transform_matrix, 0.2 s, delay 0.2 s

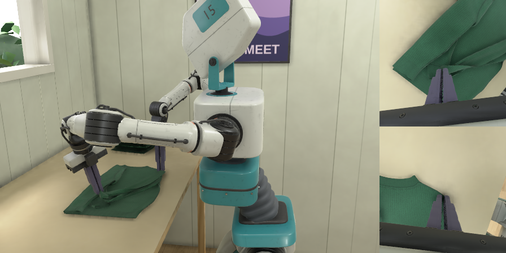R 356 -239 815, 0 0 -100, -100 -1 0, 6. L 483 105 863, -9 -29 -95, -58 -77 28, 3. Base. Camera -57 1191 1379, 19 -95 -25, -98 -19 -2
right matrix: 0.007 -1.000 0.003 0.356 -1.000 -0.007 -0.001 -0.239 0.001 -0.003 -1.000 0.815; gripper: 0.006
left matrix: 0.812 -0.578 -0.088 0.483 -0.576 -0.766 -0.286 0.105 0.098 0.283 -0.954 0.863; gripper: 0.003
base: 0.000 0.000 0.000

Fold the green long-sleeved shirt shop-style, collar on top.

right matrix: 0.007 -1.000 0.001 0.356 -1.000 -0.007 -0.002 -0.240 0.002 -0.001 -1.000 0.814; gripper: 0.008
left matrix: 0.833 -0.544 -0.101 0.486 -0.546 -0.782 -0.299 0.107 0.084 0.304 -0.949 0.849; gripper: 0.002
